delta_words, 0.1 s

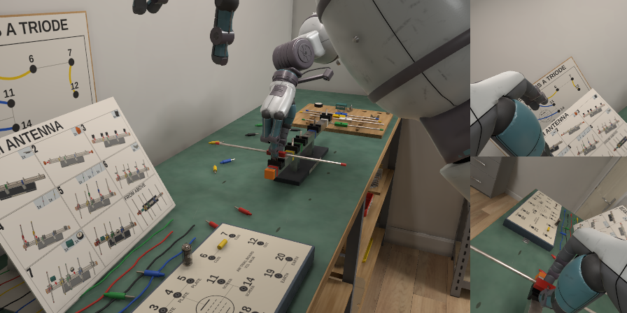R 103 370 986, -4 100 -8, -49 -9 -86, 0, tips 22 44 153, 24 73 154, 9 56 79. L -71 45 606, -34 91 25, 72 42 -54, 119, tips 21 14 152, 30 -130 154, 6 -130 154. Base. Camera 498, 0 37 93, 100 0 0

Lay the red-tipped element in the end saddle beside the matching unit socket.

R down 6 close 1t502511497i502490497m500500500 L right 0t500500500 B500500500
